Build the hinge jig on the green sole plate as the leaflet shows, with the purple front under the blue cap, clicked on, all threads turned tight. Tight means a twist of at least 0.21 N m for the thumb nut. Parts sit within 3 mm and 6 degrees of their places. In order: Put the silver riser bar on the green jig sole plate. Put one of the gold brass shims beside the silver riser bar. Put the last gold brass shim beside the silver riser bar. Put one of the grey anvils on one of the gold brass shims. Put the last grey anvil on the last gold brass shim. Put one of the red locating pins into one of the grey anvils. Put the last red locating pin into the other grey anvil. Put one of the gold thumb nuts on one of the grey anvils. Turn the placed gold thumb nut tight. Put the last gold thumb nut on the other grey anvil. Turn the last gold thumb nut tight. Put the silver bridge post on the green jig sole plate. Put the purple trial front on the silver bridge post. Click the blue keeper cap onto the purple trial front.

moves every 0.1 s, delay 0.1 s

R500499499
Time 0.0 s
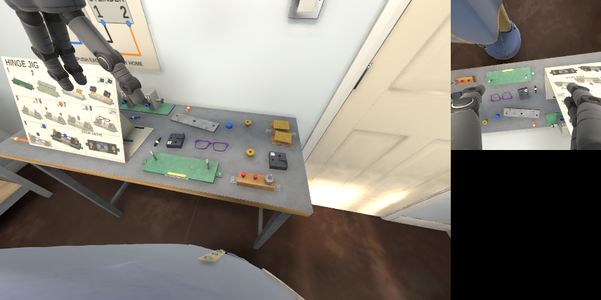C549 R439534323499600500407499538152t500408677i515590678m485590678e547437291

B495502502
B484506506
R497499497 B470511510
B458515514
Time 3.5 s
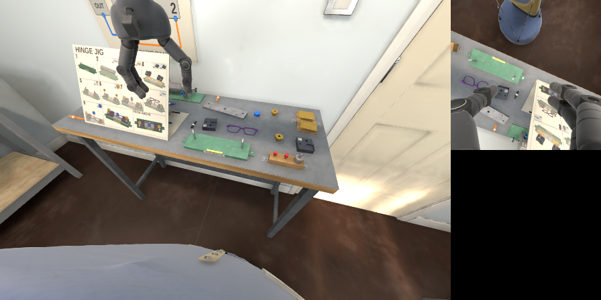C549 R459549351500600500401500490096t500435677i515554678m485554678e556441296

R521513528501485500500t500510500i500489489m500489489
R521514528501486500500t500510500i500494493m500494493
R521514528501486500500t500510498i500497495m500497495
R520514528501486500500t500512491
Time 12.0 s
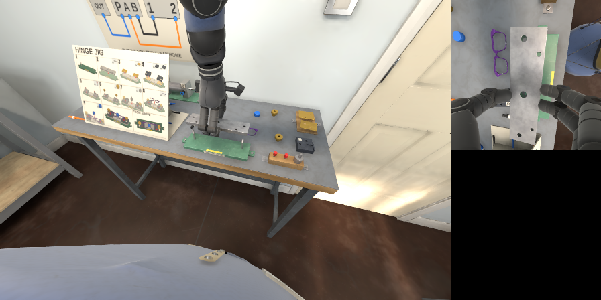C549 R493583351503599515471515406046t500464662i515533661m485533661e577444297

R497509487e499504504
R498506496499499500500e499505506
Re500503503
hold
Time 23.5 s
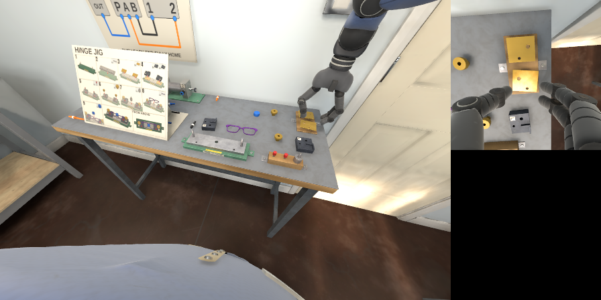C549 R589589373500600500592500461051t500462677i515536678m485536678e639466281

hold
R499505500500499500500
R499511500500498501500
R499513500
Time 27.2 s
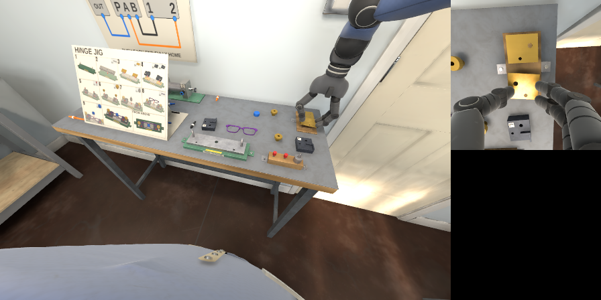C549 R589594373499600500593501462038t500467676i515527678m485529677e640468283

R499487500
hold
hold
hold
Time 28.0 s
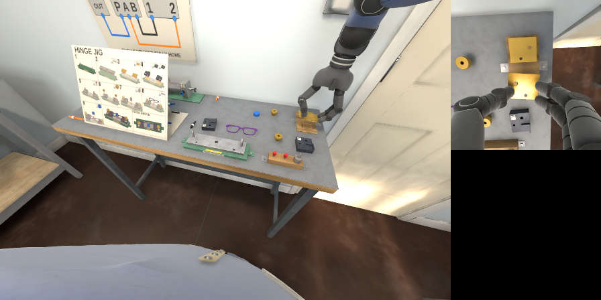C549 R588587373499600500593501462038t500467676i515527678m485529677e639465281

R472478494500499500500
R460487492e483490507
R452495491500499499500e481493512
R448499490500498499500e481496516
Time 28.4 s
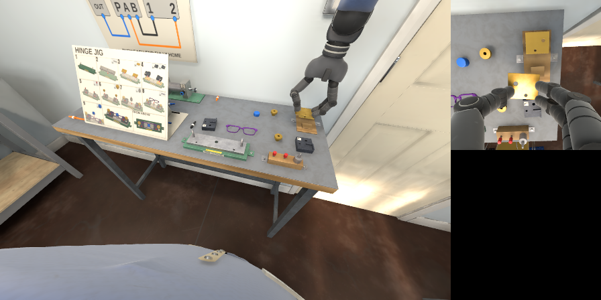C549 R575580370499600500593501463038t500467676i515527678m485529677e634460281

R449500489e482498516
R449499489500499500500e481498516
R449499488500499500500e479498516
R449499489500499500500e478498516
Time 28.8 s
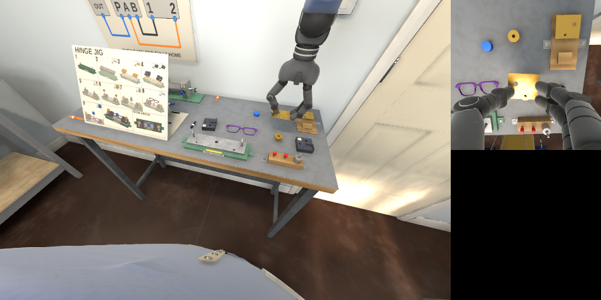C549 R553580366501600501594499465038t500467676i515527678m485529677e625458287

R449499489500499500500e477499517
R449499489e475499518
R449499489500498501500e474499517
R449500489e472500517
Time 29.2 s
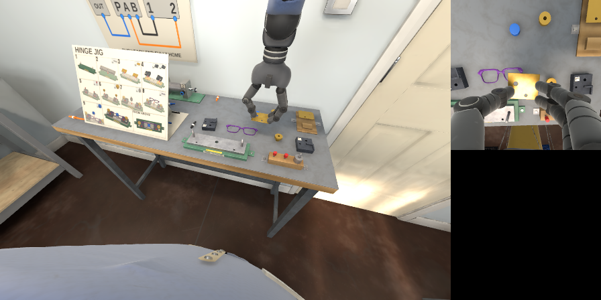C549 R532580362502600501594499466038t500467676i515527678m485529677e613456294

R449500489500499500500
R449499489500499500500
R449499489500498500500
R450500490
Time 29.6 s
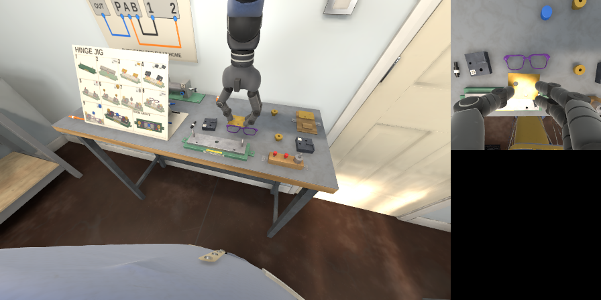C549 R510580357502600501595499468038t500467676i515527678m485529677e599455302

R449500490e465501514
R449499489500499500500
R450499489500498500500
R454500490
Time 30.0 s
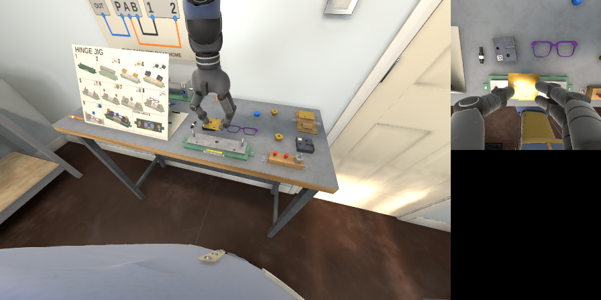C549 R489580353503600501595498470038t500467676i515527678m485529677e583454307

R462502492
R475507494
R487511497501499501500
R496508498
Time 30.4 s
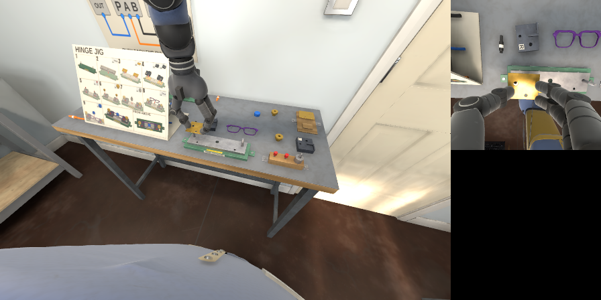C549 R475583350503600501596498471038t500467676i515527678m485529677e570456312

R499502499
R499499499500500500500
hold
hold
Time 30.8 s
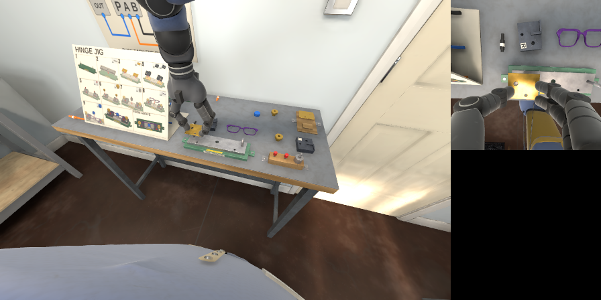C549 R474584350502600502596498472038t500467676i515527678m485529677e569457313

hold
R500500499499500501500
R500501499498500501500
R500502500
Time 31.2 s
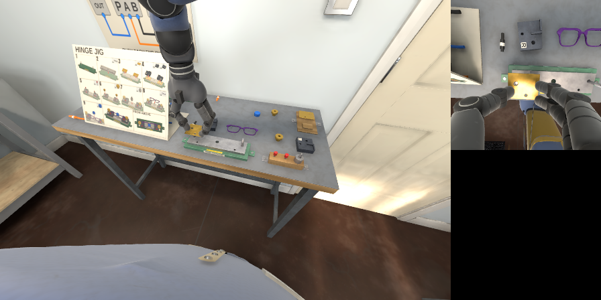C549 R475585350501600501596499472038t500467676i515527678m485529677e570458313

R500502500
R499503499
R499504499
R499504499
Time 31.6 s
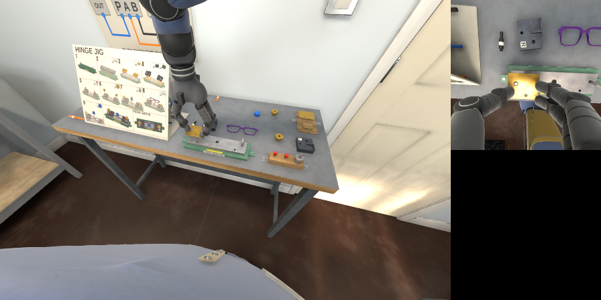C549 R475586350501600500596499472038t500467676i515527678m485529677e570459314

R500502499
hold
hold
hold
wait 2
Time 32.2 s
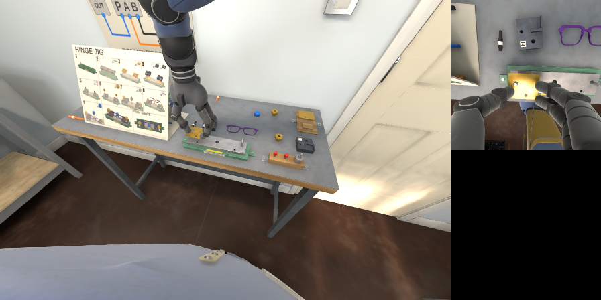C549 R475587350501600500596499472038t500467676i515527678m485529677e570460315

R499500499
hold
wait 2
R499504499e499501502
R499510499e499504504
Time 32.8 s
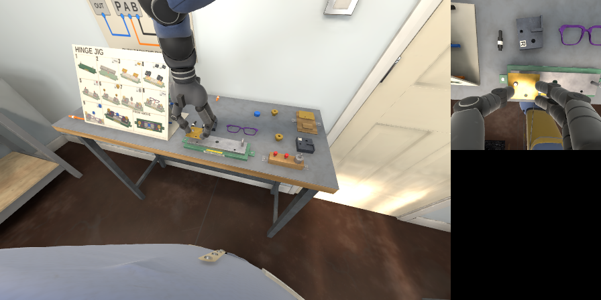C549 R475587350501600500596499472038t500467676i515527678m485529677e570460315

R499513500
R499513500
R499510499
R500507499
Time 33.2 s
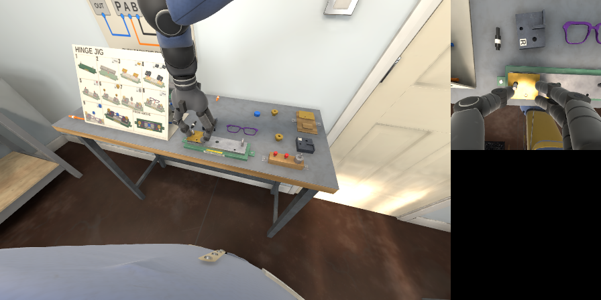C549 R475593350501600500596499472038t500467676i515527678m485529677e569462317

R500504499
hold
hold
Rt500505499i500495499m500501500
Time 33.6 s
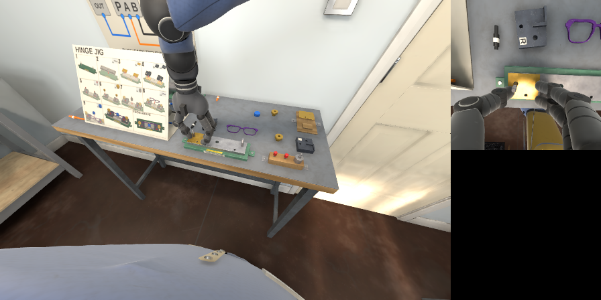C549 R475595350501600500596499472038t500467676i515527678m485529677e570463318

Rt500499500i500502500m500504501
Rt500494501i500510500m500509501
Rt500492501i500512500m500510501
Rt500491502i500513501
R499501499t500493501i500510500m500506500
Ri500508501m500506501
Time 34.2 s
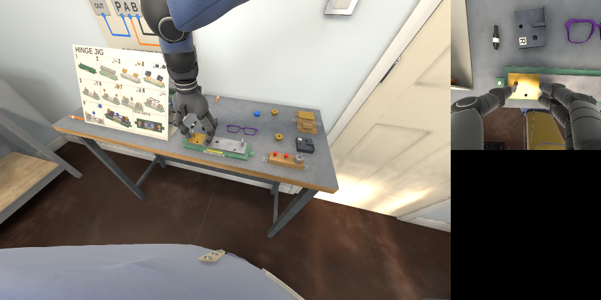C549 R475595350501600500596499472052t500461676i515536677m485536677e570463318

Rt500498500i500507501
Rt500501500m500504501
hold
hold
R500491499t500500499i500504501m500505501
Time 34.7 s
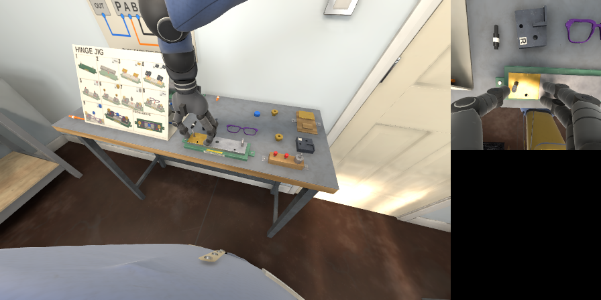C549 R475595350502600500596498472060t500458677i515541678m485540678e569463318

R500481499t500499500
R503470500500502501500t500499500i500499500m500501500
R508466502500507500500i500497499m500498499
R522471508500517500500i500496499
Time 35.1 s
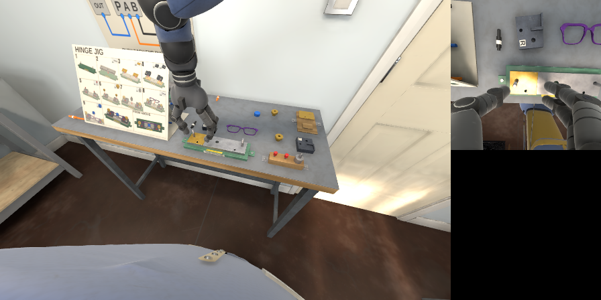C549 R475588350501600500596499471064t500458677i515545679m485544679e571460315

R534481512500526500500m500498500e532498492
R544491515500533500500e538504495
R546496516500536500500e540509497
R547499517500537500500
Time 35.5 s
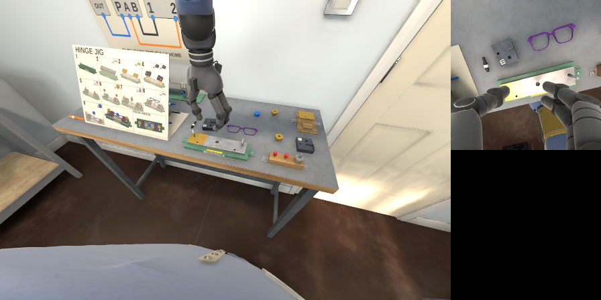C549 R489579355500600500579500439061t500457677i515541678m485541678e584458311

R547499517500537499500
R547499516501536499500
R547498516501537499500
R547499516500537499500e533510492
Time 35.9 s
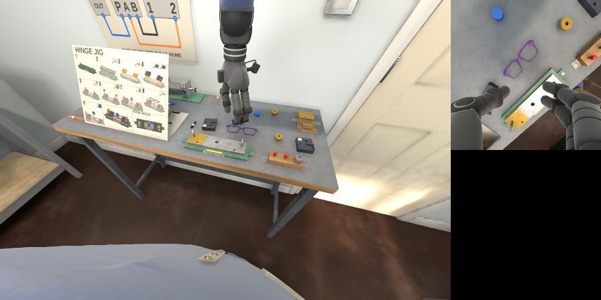C549 R510579362499600500535500406061t500457677i515541678m485541678e602464309

R547499517500536499500e530509491
R547498517501536499500e524502486
R547499517501537499500e520496483
R547498516500537499500e521501487
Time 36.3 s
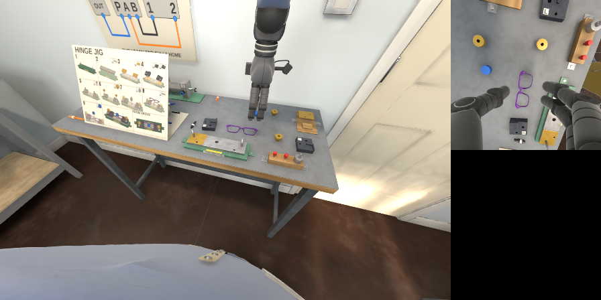C549 R531579370499600500480500402061t500457677i515541678m485541678e616467304

R547498516500537499500e523506490
R548499517500537499500e516500487
R547499517501536499500e514499487
R546498516501536499500e518506492
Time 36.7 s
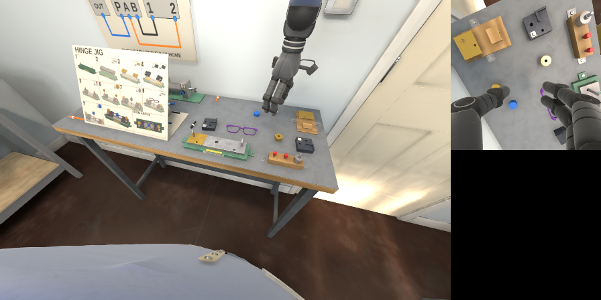C549 R552579377499600500430499428061t500457677i515541678m485541678e624467297

R547498517501537499500e519510494
R547499517500537499500e510501492
R547500516500536499500e508501493
R544500516501535499500e512508497
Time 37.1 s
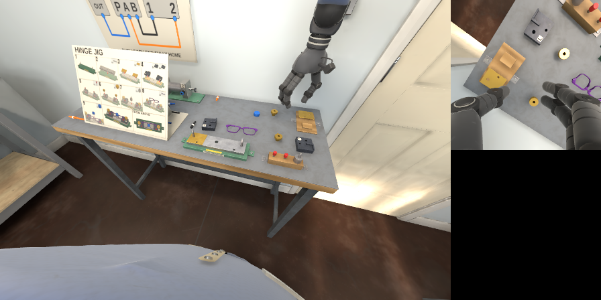C549 R573579384499600500403499476061t500457677i515541678m485541678e631468293

R541505515501532499500
R531514511500524499500
R518522506500514499500
R506522503501506499500
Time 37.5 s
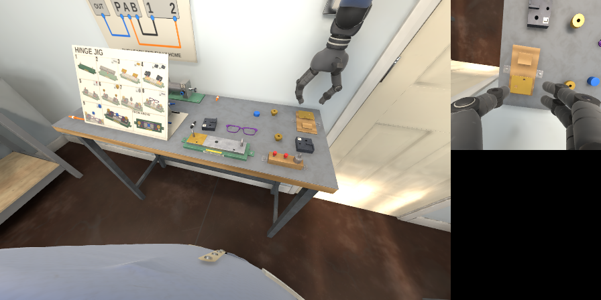C549 R591582391499600500403499522061t500457677i515541678m485541678e637473293

R501517500501502499500
R499509499
hold
hold
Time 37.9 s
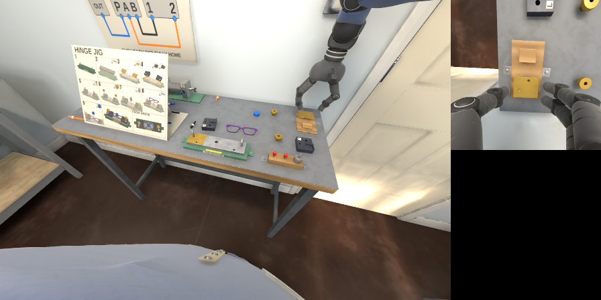C549 R593590391500600500404500528061t500457677i515541678m485541678e639478294

hold
hold
R498507499t500504500i500496500m500496500
R498514500500499500500t500504499i500497500m500497499e500507506
R499515500t500514497i500490498m500489498
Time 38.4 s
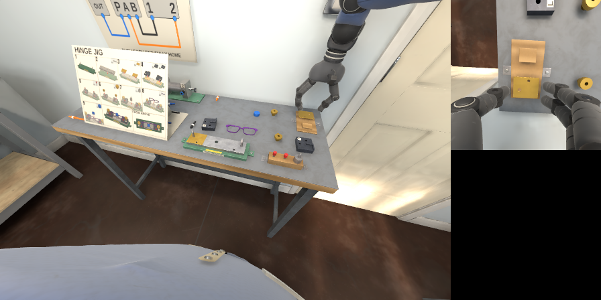C549 R593591391500600500404500528060t500458677i515541678m485541678e640479295

R499511500t500503500i500498500m500497500
R499509499t500511498i500491499m500491499
R499507499t500495502i500502501m500503501
hold
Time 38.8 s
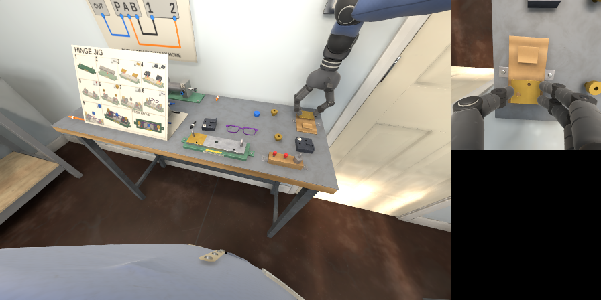C549 R593597391500600500404500527045t500466676i515535677m485534677e640481296

R499501499i500505501
Rt500495501m500505501
Rt500498500
hold
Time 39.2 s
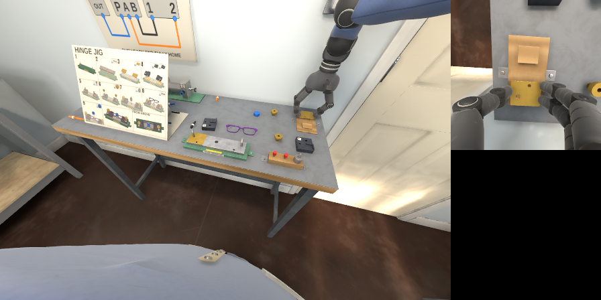C549 R593598391500600500404500527051t500462677i515536678m485536678e641482296

Rt500505499i500496500m500496500
Rm500495500
Rt500505500i500495500m500499500
Rt500505500i500495500m500502500
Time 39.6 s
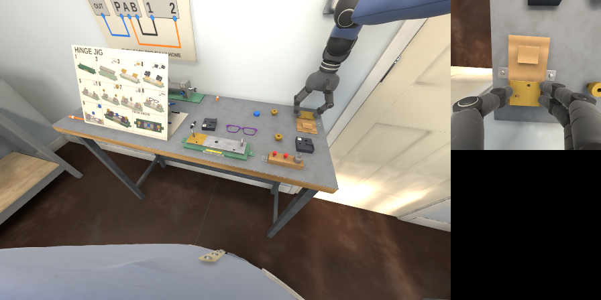C549 R593598391500600500404500527047t500465676i515534678m485535678e641482296

Ri500495500
Rt500505500
Rt500505500i500495500
Ri500495500
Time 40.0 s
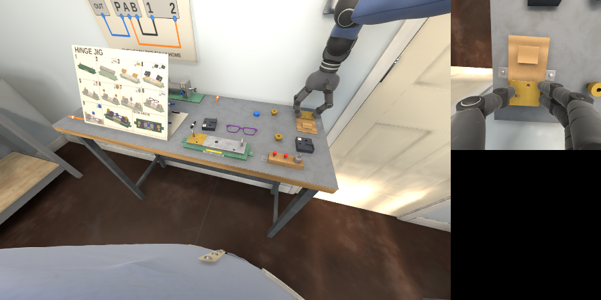C549 R593598391500600500404500527042t500469676i515531678m485537678e641482296

Rt500501500i500499500m500499500
Rt500504499i500497499m500496499
Rt500508498i500494499m500493499
Rt500510497i500492498m500492498
Rt500509497
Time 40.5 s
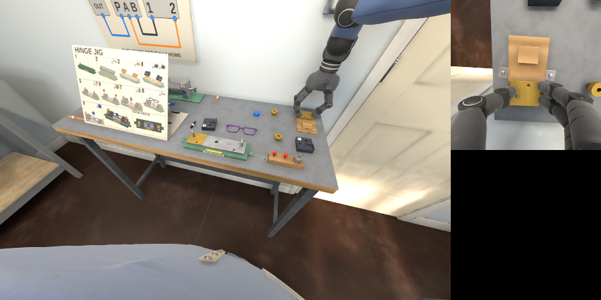C549 R593598391500600500404500527039t500471677i515531678m485534678e641482296

hold
R498499500
R498496500
R499491499
R499486499
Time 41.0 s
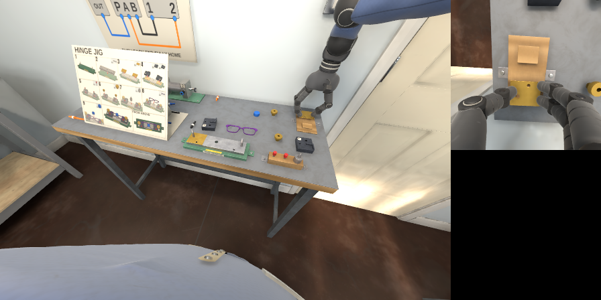C549 R593598391500600500404500527037t500471676i515531678m485532677e640482296

R499483499
R498483500
R499484500
R499490500
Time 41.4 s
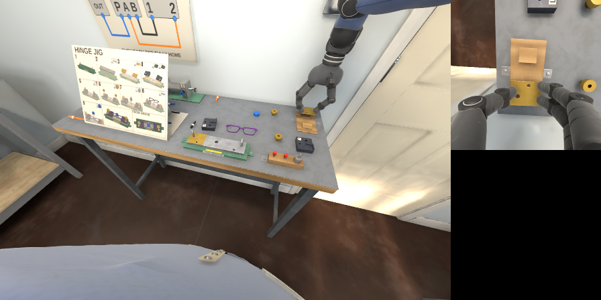C549 R593592391500600501404500527037t500471676i515531678m485532677e640479295

hold
hold
R498489499e495494500
R495479497
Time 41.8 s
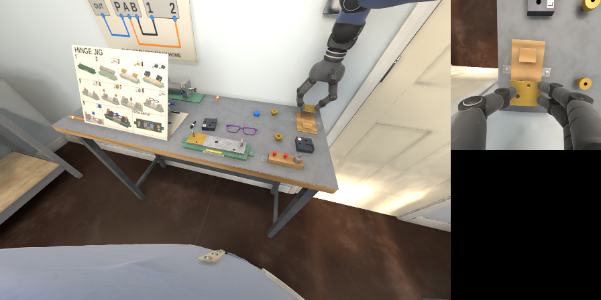C549 R593590392500600500404500527037t500471676i515531678m485532677e639478294

R485475490
R474479483
R463487477499500500500
R457496474e488487499
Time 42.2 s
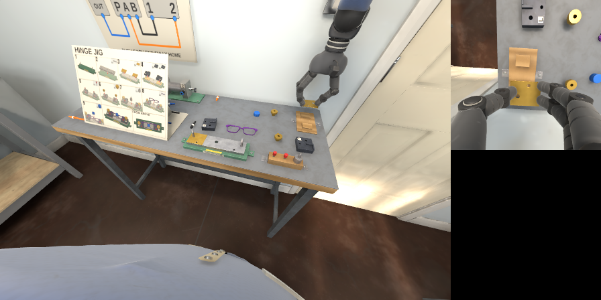C549 R587581388500600501404500527037t500471676i515531678m485532677e637473291

R455499472499501500500e484481496
R454499471e487486498
R454499471e493495502
R455500472e494499505
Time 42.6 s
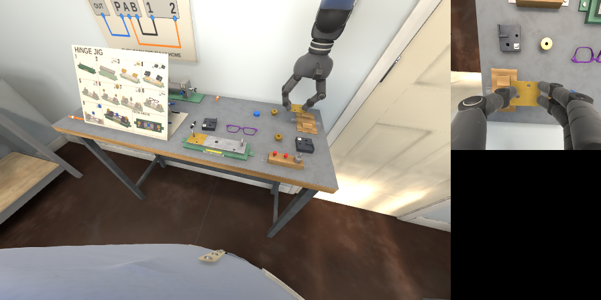C549 R569580376501600500404501528037t500471676i515531678m485532677e632466290

R455500473e492499506
R454499472499501501500e490499507
R453499471e489499509
R454499471e488499510
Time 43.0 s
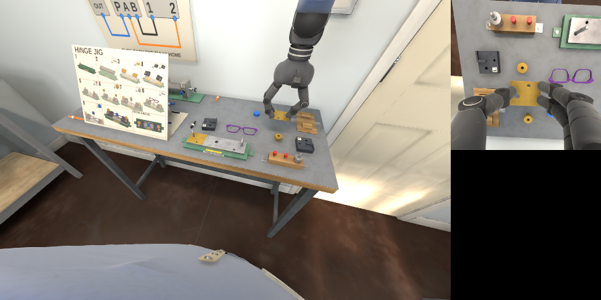C549 R550580364500600500404500529037t500471676i515531678m485532677e627464292

R454500472e487498510
R454500472499501501500e484499511
R454500472e482499512
R455499472e481499513
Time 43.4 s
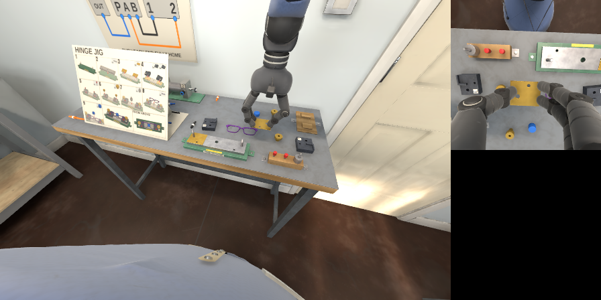C549 R530580352500600500404500530037t500471676i515531678m485532677e619462297

R459500475500500501500e482499512
R465502479e484501511
R476507486e490506511
R487511492e497509511
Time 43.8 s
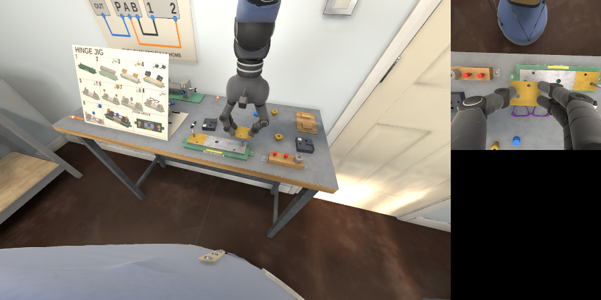C549 R513581342500600500405500530038t500471676i515531678m485532677e610461302

R495508497e502507507
Re503503502
hold
hold
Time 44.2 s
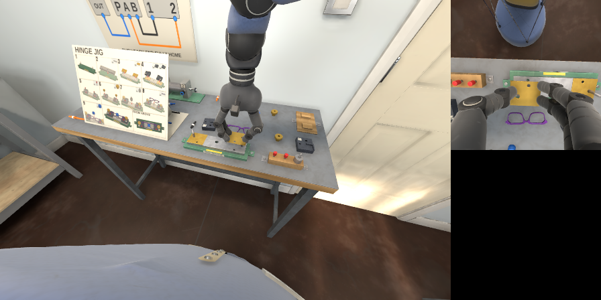C549 R510585340499600499405499530038t500471676i515531678m485532677e608463304

hold
hold
R500500500500500501500
R500502501
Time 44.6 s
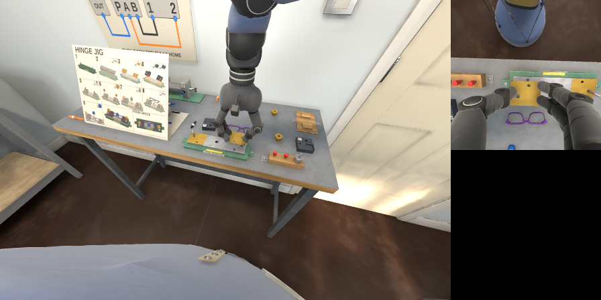C549 R510584340499600499405499530038t500471676i515531678m485532677e609463304

R500503500500500501500
R499503500
R498504499
R498505499
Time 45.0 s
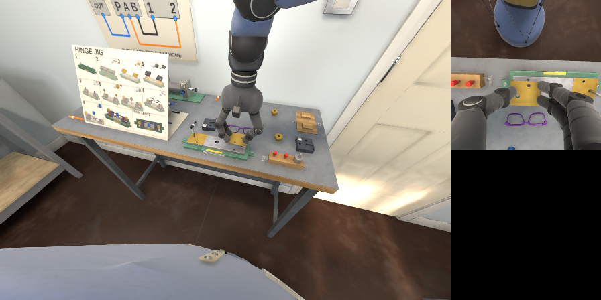C549 R511586340497600499405498530037t500472676i515531678m485532677e610464305

hold
hold
hold
R499504499
R499510499
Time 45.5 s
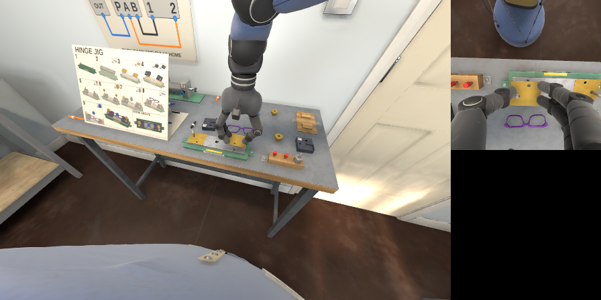C549 R510587340497600499405498530037t500472676i515531678m485532677e610465306

R499513500
R499512499
R499511499e500505505
R499508500
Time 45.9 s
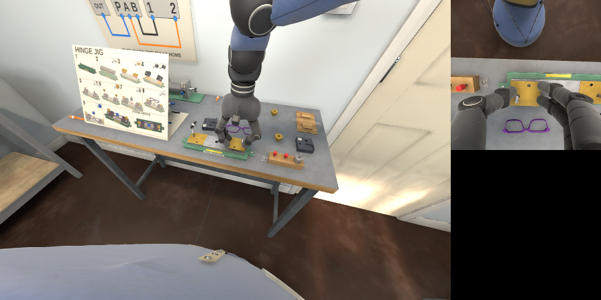C549 R511592340498600499405498530037t500472676i515531678m485532677e610468309

R499503500
hold
hold
R499501499t500506498i500493498m500497499
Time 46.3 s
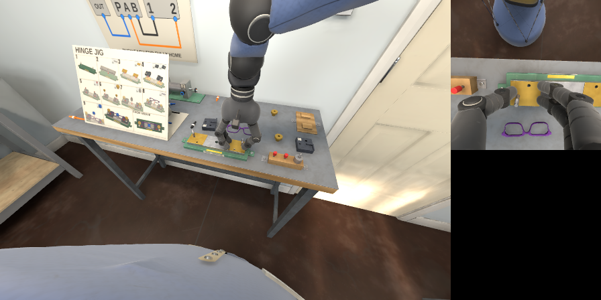C549 R511595340498600499405498530037t500472676i515531678m485533677e610469309

Rt500498499i500500499m500502500
Rt500489501i500507500m500506501
Rt500486501i500509500m500508501
Rt500485502i500511501m500509501
Rt500490501i500509501m500508501
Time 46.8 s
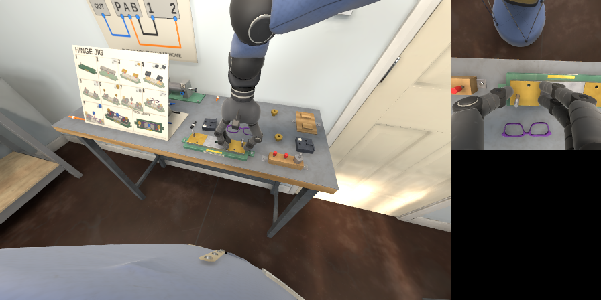C549 R511595340498600499405498530052t500462676i515537678m485536677e610469309

Rt500497500i500507500m500508501
hold
Rt500502500i500504500m500505501
Ri500501500m500505501
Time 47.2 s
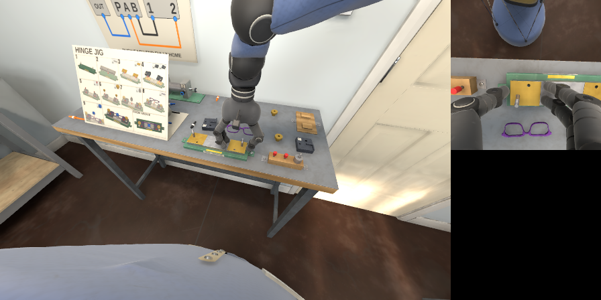C549 R511595340497600500405497530063t500456677i515544678m485541678e610469309

Rt500501500i500498500
Ri500497500
Ri500497500
R498495500t500494500i500503500m500511501
R498486500i500504500m500512501
R500476500t500495500m500505500
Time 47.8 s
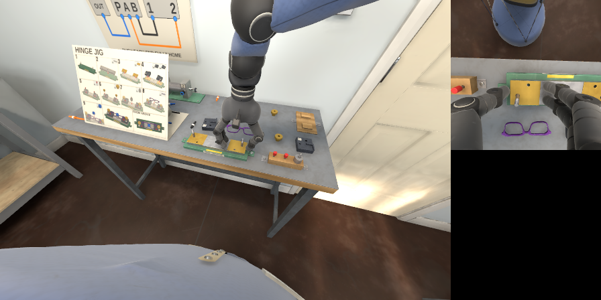C549 R511594340497600500405497530067t500455677i515543678m485547679e610469309

R504468499m500498499
R513468500e512484478
R527475503500499499500m500496500e520488475
R539485504500498499500m500498500e529495475
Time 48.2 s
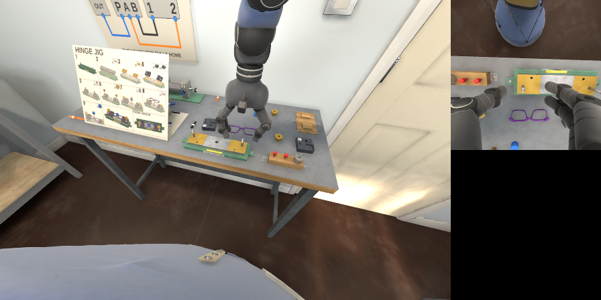C549 R515581340497600500404498530072t500452677i515546678m485548678e613463302

R546493505e533501476
R549498505500499499500e533504477
R548499505500498499500e531505477
R548498505500498498500e530505476
